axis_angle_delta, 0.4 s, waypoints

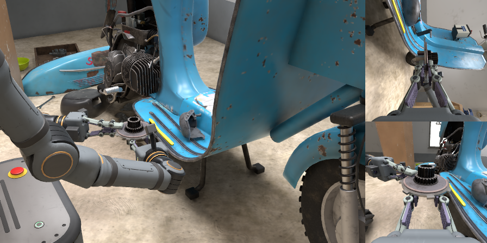R 473 87 275, 9 100 0, 100 -9 0, 29. L 433 128 292, 81 -59 -1, 1 0 100, 6. Camera 68 -874 857, 45 77 -46, 86 -51 -1

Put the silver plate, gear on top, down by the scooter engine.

right position: 0.0 -0.4 0.0; rotation: -0.75 0.46 -0.48 0.4; gripper: 3.4
left position: 0.0 0.0 0.3; rotation: -0.27 -0.95 -0.15 0.7; gripper: 0.0
